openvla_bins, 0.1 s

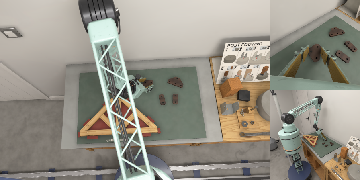R 76 -43 1455, 46 -13 88, 69 68 -26, 57. Base. Camera 1408, -4 -33 -94

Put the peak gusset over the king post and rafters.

127 124 118 128 128 128 64 128 128 128
